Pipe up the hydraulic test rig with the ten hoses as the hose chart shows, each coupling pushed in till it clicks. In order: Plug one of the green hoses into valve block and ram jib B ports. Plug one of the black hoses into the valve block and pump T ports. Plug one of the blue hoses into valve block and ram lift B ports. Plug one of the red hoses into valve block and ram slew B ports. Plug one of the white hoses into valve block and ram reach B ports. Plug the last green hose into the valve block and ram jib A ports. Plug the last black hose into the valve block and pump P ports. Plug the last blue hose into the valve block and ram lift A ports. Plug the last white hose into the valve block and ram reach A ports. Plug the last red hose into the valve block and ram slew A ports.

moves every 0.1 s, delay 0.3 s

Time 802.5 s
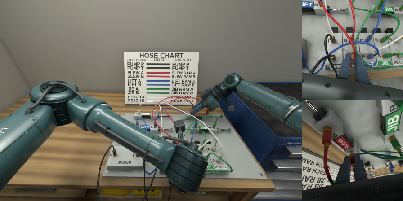C534 R548601376442580515475500403011e602557296 L523600314515580558597500474012e447543311 E500534

R500517500 L499514501
R500515500 L499514500497500501500
hold
R501512500 L499512500
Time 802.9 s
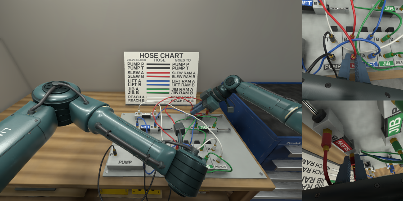C534 R548603377441579516475501403011e603559296 L524602314516578560597500475012e448543312 E500534

R501506500 L499506500
R500499500 L499500500
R500498500 L499498500
hold
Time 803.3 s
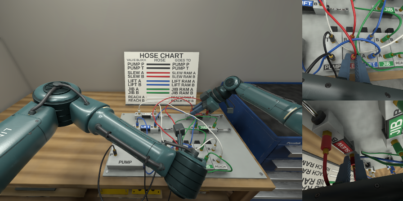C534 R548603377441579516475501403011e602559296 L524602314516578560597500475012e448543312 E500534

hold
L499499500
R500500500500500500511 L500500500501499500511
hold
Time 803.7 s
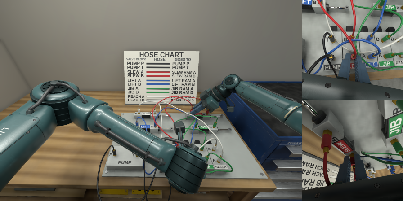C534 R548602376442580515475500403011e602558296 L524602313515580558597500475012e447543311 E500534

L500500500500500500500
hold
R501499500 L499499499
R505493498 L498490493
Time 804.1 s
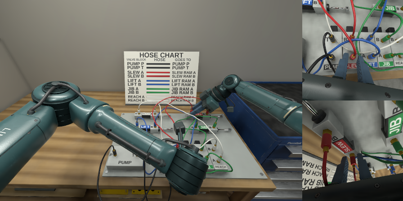C534 R548602376442580515475500403022e602558296 L524602314515580558597500475023e448543311 E500534

R509486497 L496479487
R513478497e508488496 L496467482e501481499
R515473496500500500528e509485496 L493459482500500500528e500476498
R514471496e508487496 L484460488500502502500
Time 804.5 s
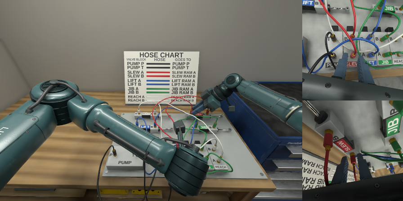C534 R550600376442580515475500403022e603557296 L523599311515580558597499475023e447542311 E500534

R512471496e507486497 L473466497500504503500
R509471492500500499500e509486495 L463474504499506504500
R509473486501499498500 L456481508499507506500
R509477481502499497500 L454485509500507506500
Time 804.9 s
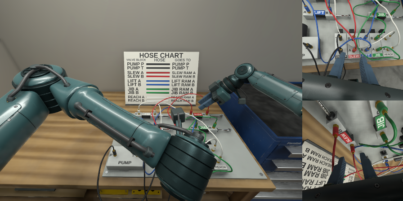C534 R556587374442580515475500403042e607551293 L516581305516580558596501472042e441531310 E500534

R509480477502499496500 L454486510500507506500
R508483473502499495500 L453487510499508506500
R508484472502499494500 L452488510499508506500
R508485472502499494500 L453489511499508506500
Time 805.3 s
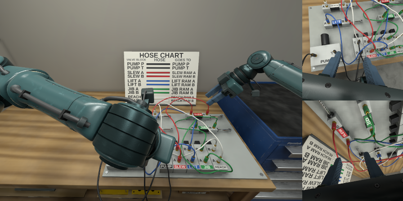C534 R560577366446583517476504403050e614547287 L496573309515582555592509461051e417528305 E500534

R509486472502499495500 L453489511500508506500
R509486472502499495500 L453489511500508506500
R508486471502499495500 L453490510499508506500e457505456
R508487471502498495500 L452490511499507506500e463505455
